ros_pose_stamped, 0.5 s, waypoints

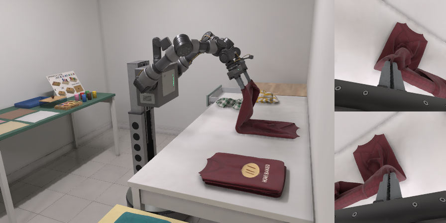R 685 -120 1138, 47 0 -88, -24 -96 -13, 3. L 684 112 1138, 47 0 -88, 24 -96 13, 4. Base. Camera 994 -1818 1495, -42 86 -28, 90 42 -5
right_pose: {position: {x: 0.6854, y: -0.1199, z: 1.1381}, orientation: {x: -0.961, y: 0.133, z: -0.242, w: 0.032}}
right_gripper: {position: 0.0032}
left_pose: {position: {x: 0.6845, y: 0.1118, z: 1.1376}, orientation: {x: 0.961, y: 0.135, z: 0.241, w: 0.034}}
left_gripper: {position: 0.0036}
base: {forward: 0.0000, left: 0.0000, turn_left: 0.000}

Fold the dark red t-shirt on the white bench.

right_pose: {position: {x: 0.6837, y: -0.1211, z: 1.1384}, orientation: {x: -0.968, y: 0.069, z: -0.241, w: 0.016}}
right_gripper: {position: 0.0031}
left_pose: {position: {x: 0.6835, y: 0.1118, z: 1.1385}, orientation: {x: 0.968, y: 0.068, z: 0.241, w: 0.020}}
left_gripper: {position: 0.0014}
